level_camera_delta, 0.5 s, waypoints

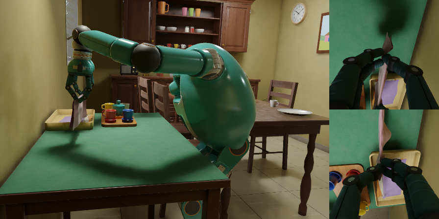R -362 144 1192, -9 100 -1, -97 -9 -24, 0, tips 0 -7 145, 12 3 146, -12 4 147. L -324 148 1020, -8 100 -3, -97 -9 -24, 0, tips 0 5 146, 12 -9 147, -12 -7 147. Base. Camera 1105, 1 17 98, 100 -4 0

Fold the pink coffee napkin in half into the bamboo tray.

R444499563497500514500t500522487i500483491m500481490 L445498562497500514500t500475485i500520490m500520489
